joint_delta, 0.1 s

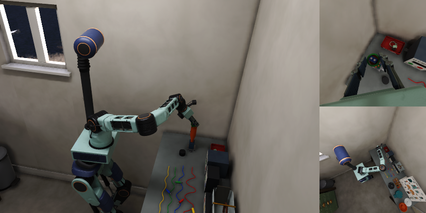R joints 34 69 89 109 -96 53 -134, 588 275 232, 48 38 -79, 62 -78 0, 45. Torso joints 383. Base. Camera 473 -1111 1186, -8 85 -52, 99 12 4

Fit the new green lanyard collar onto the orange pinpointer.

R499513498503485502503490 T501 B500500500
